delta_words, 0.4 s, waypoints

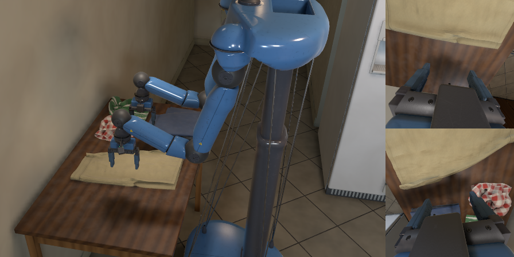R -213 1073 1731, -1 100 0, -99 -1 12, 94. L -254 1075 1393, 0 100 0, 99 0 -11, 94. Base. Camera 2041, 1 54 84, 100 -3 0

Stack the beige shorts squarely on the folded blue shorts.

R away 2 tipaway 0 L right 1 up 1 away 2 tipaway 0 B508523465
